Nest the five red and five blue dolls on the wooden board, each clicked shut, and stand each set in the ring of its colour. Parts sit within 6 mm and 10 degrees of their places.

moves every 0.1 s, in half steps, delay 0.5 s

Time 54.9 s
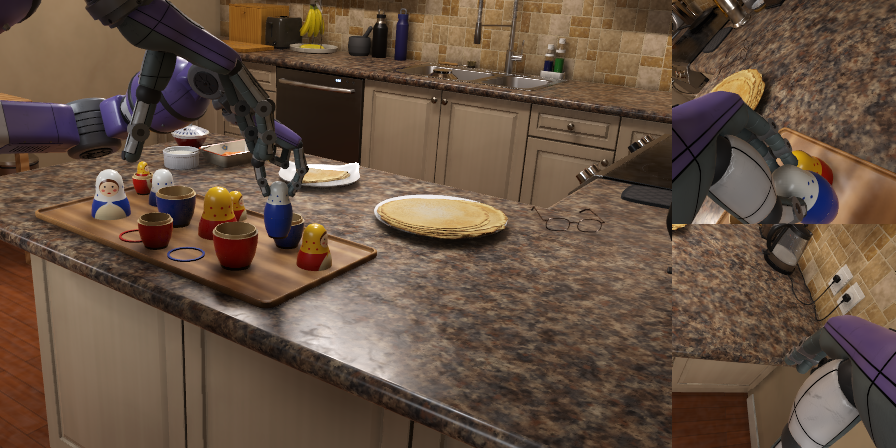C520 R469542423500600500594500535096t515488623i521606624m504606625r487607622e406522358 L482590557500600500406499465025t516474624i524433625m506434625r490457556e397573577

L503526530503498499500
L502518513
hold
L500500500
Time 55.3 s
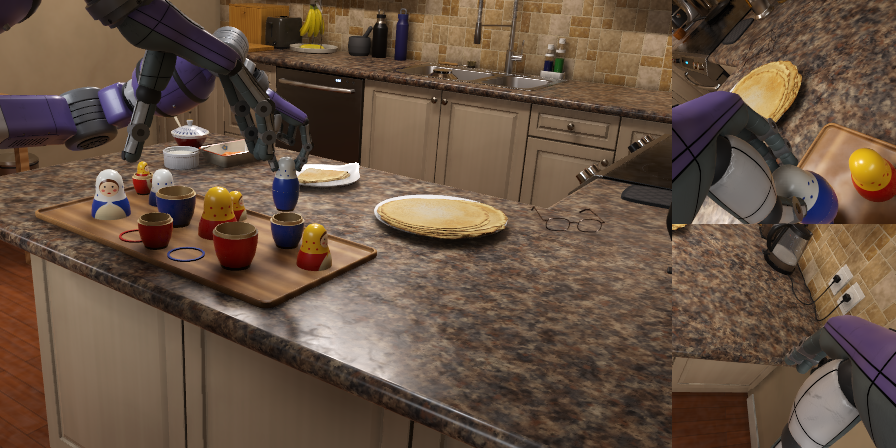C520 R469542423500600500594500535096t515488623i521606624m504606625r487607622e406522358 L484586578500600499408500462025t516474624i524433625m506434625r490457556e394570580

hold
L500504500
L500522500
L500544500e488514505
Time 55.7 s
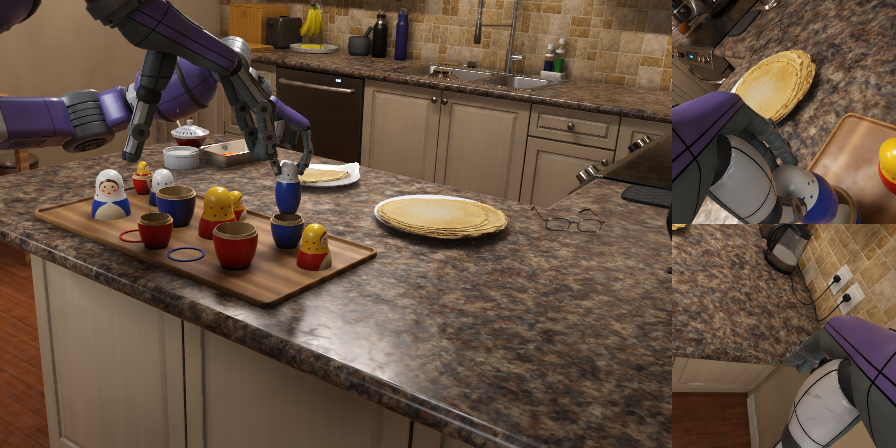C520 R469542423500600500594500535096t515488623i521606624m504606625r487607622e406522358 L485591586500600500408500460025t516474624i524433625m506434625r490457556e393571580

L498564499
L498570499
L501552498
L500526500
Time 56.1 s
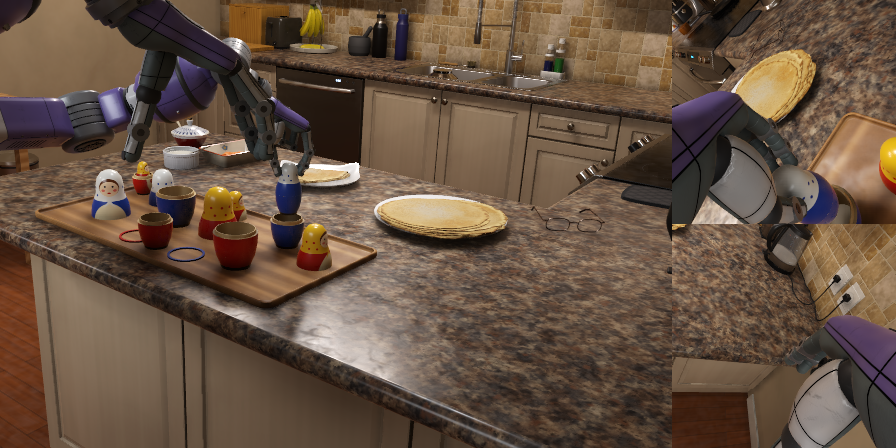C520 R469542423500600500594500535096t515488623i521606624m504606625r487607622e406522358 L485592586501600500408501460025t516474624i524433625m506434625r490457556e393571580

L500508500
hold
hold
L500502500t501487497i499507498m500505498
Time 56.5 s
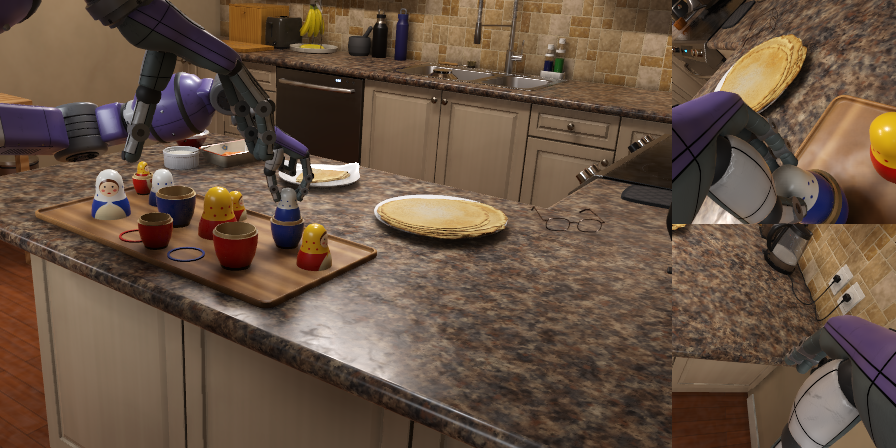C520 R469542423500600500594500535096t515488623i521606624m504606625r487607622e406522358 L485605586500600500408500460025t516474624i524433625m506434625r490457556e390576581

Lt500496499i499502499m500502499
Lt500501500i500499500m500499500
L500496500t500501500i500499500m500499500
L500482500t500502500i500498500m500498500
L500466500t500502500i500498500m500498500
L500456500t500505500i500495500m500494500r500501502
L499458502t500509500i500491500m500490500r500501505
